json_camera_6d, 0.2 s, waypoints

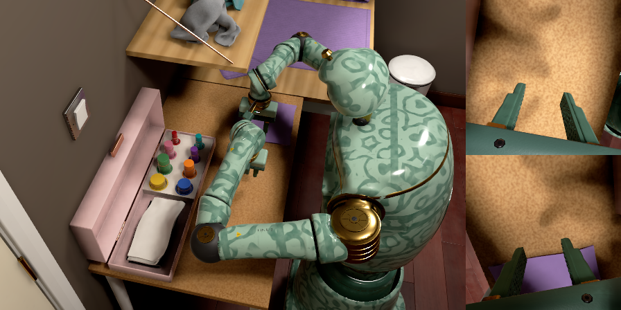R 71 -70 1419, -6 71 71, -98 -18 11, 46. L 39 47 1323, 1 44 90, 98 19 -10, 46. Base. Camera 1113, 2 -65 -76
{"right": {"position": [0.071, -0.070, 1.419], "rotation": [-0.204, 0.685, -0.699, -0.978, -0.182, 0.106], "gripper": 0.046}, "left": {"position": [0.039, 0.047, 1.323], "rotation": [0.218, -0.878, 0.425, 0.976, 0.192, -0.104], "gripper": 0.046}, "base": [0.000, 0.000, 0.000]}

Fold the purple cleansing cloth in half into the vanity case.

{"right": {"position": [0.083, -0.097, 1.446], "rotation": [-0.204, 0.691, -0.694, -0.978, -0.176, 0.113], "gripper": 0.046}, "left": {"position": [0.050, 0.020, 1.349], "rotation": [0.213, -0.893, 0.395, 0.977, 0.183, -0.113], "gripper": 0.046}, "base": [0.000, 0.000, 0.000]}
